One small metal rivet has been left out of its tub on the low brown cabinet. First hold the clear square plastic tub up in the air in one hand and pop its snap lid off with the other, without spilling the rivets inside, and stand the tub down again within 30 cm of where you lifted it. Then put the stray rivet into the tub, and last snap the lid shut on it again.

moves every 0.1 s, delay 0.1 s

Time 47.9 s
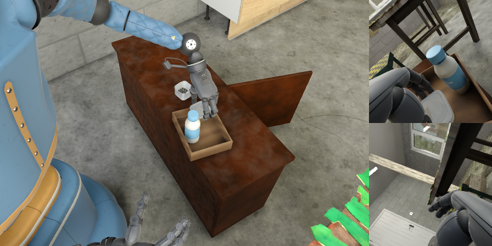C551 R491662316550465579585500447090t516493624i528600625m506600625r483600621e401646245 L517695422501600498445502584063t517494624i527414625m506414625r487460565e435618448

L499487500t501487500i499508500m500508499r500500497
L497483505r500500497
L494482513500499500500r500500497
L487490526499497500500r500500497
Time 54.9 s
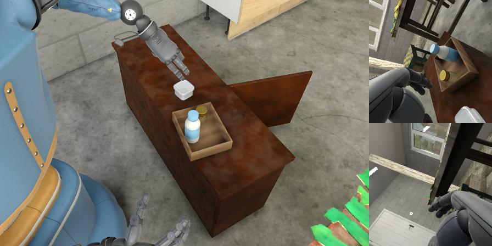C551 R491662316550465579585500447090t516493624i528600625m506600625r483600621e401646245 L492670447535588531435499576090t516507623i528400625m506400625r487460566e390602447

hold
hold
hold
hold
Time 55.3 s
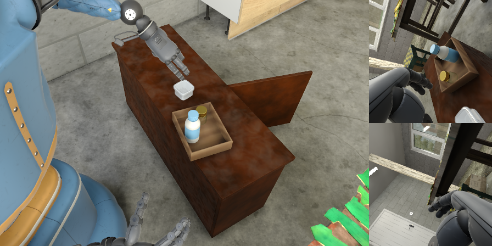C551 R491662316550464579585500447090t516493624i528600625m506600625r483600621e401646245 L492670447535588531435499576090t516507623i528400625m506400625r487460566e390602447

hold
hold
hold
hold
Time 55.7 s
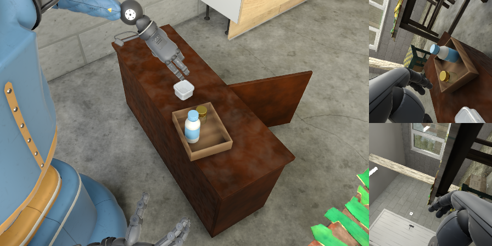C551 R491662316550464579585500447090t516493624i528600625m506600625r483600621e401646245 L492670447535588531435499576090t516507623i528400625m506400625r487460566e390602447

done
